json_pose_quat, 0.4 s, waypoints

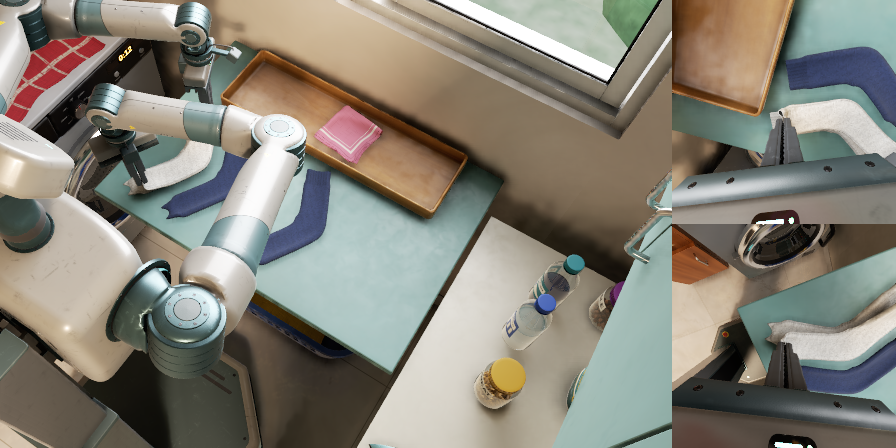R 374 194 911, 1 -2 -100, 88 -47 2, 3. L 619 188 915, -3 -2 -100, -89 -45 4, 2. Base. Camera -97 -544 2205, 42 21 -88, 53 -85 5
{"right": {"position": [0.374, 0.194, 0.911], "rotation": [0.012, 0.859, 0.513, 0.000], "gripper": 0.003}, "left": {"position": [0.619, 0.188, 0.915], "rotation": [0.016, 0.851, -0.524, -0.008], "gripper": 0.002}, "base": [0.000, 0.000, 0.000]}

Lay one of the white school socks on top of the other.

{"right": {"position": [0.374, 0.210, 0.880], "rotation": [0.010, 0.858, 0.513, 0.002], "gripper": 0.034}, "left": {"position": [0.619, 0.206, 0.884], "rotation": [0.015, 0.851, -0.525, -0.008], "gripper": 0.026}}
